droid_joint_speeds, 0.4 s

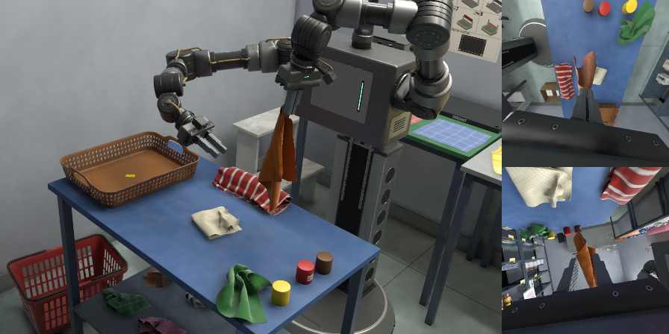R joints 76 49 -77 97 -44 40 54, 524 -139 204, -13 91 -40, -99 -14 0, 28. L joints 139 15 -112 93 -67 48 -110, 502 91 407, 2 -18 -98, 98 -20 6, 2. Torso joints 704. Base. Camera 1591 918 947, -67 -58 -47, -68 73 7

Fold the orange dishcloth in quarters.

[0.20, -0.18, -0.17, -0.29, -0.22, 0.33, -0.30, 0.75, 0.08, -0.07, -0.03, 0.06, 0.08, 0.07, -0.51, 1.00, 0.000, 0.000, 0.000, 0.000]
